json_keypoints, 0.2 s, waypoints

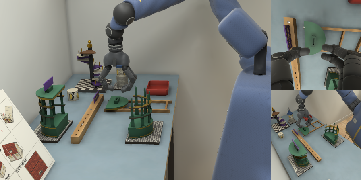R 690 -84 883, 0 1 -100, -91 -42 0, 32, tips 0 -29 158, 15 26 160, -15 27 160. Base. Camera -379 1403 1543, 52 -79 -34, -84 -54 -4
{"arm": {"points": [690.9, -85.6, 1002.7, 714.2, -73.1, 882.7, 666.7, -95.1, 882.7], "thumb": [0.0, -28.5, 158.3], "index": [15.2, 26.2, 159.9], "middle": [-15.2, 26.6, 160.5]}, "base": [0.0, 0.0, 0.000]}

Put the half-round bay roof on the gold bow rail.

{"arm": {"points": [700.8, -91.9, 990.8, 724.9, -80.4, 871.0, 677.6, -102.3, 870.7], "thumb": [0.0, -28.4, 158.3], "index": [15.2, 25.9, 159.8], "middle": [-15.2, 26.7, 160.4]}}
